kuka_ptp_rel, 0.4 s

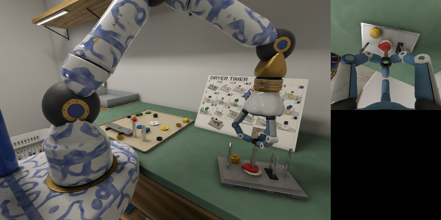R joints 20 31 -39 100 23 57 21, 359 -355 110, 0 0 -100, 1 -100 0, 23, tips 0 -20 132, 17 9 132, -17 9 132. Torso joints 522. Base. Camera -95 -360 320, 79 54 -29, 57 -82 0

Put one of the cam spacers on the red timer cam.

PTP_REL {A1 0.20, A2 0.71, A3 0.59, A4 1.14, A5 0.77, A6 -2.23, A7 -0.51}
GRIP(20.7)
